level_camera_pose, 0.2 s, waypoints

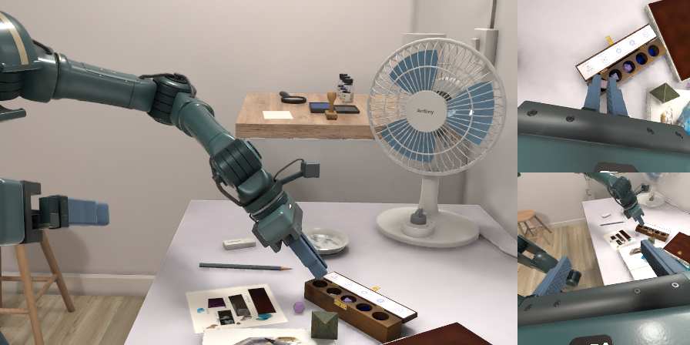R -202 186 487, 25 36 90, 96 -18 -19, 110. L 96 384 810, 61 79 -7, -11 -1 -99, 11. Camera 442, 0 27 96, 100 -1 0
R450546372525536590596482481110 L524596453561579493489499401011

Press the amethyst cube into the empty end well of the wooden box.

L524597453561579492489499401007
